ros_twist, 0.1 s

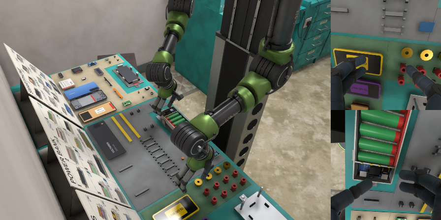R 181 -121 854, 9 0 -100, 95 29 8, 42, tips 0 -30 130, 12 29 131, -12 29 131. L 315 246 882, 13 0 -99, -99 0 -13, 71, tips 0 45 145, 12 -44 147, -12 -44 147. Base. Camera 695 623 1670, -42 -61 -67, -83 56 2

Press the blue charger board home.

right_twist: {linear: {x: 0.012, y: 0.001, z: -0.053}, angular: {x: 0.05, y: -0.03, z: -0.32}}
right_gripper: {position: 0.042}
right_thumb: {thumb_x: 0.000, thumb_y: 0.000, thumb_z: 0.000}
right_index: {index_x: 0.000, index_y: 0.000, index_z: 0.000}
right_middle: {middle_x: 0.000, middle_y: 0.000, middle_z: 0.000}
left_twist: {linear: {x: 0.000, y: 0.000, z: 0.000}, angular: {x: 0.00, y: 0.00, z: 0.00}}
left_gripper: {position: 0.071}
left_thumb: {thumb_x: 0.000, thumb_y: 0.000, thumb_z: 0.000}
left_index: {index_x: 0.000, index_y: 0.000, index_z: 0.000}
left_middle: {middle_x: 0.000, middle_y: 0.000, middle_z: 0.000}
cmd_vel: {linear: {x: 0.000, y: 0.000}, angular: {z: 0.00}}
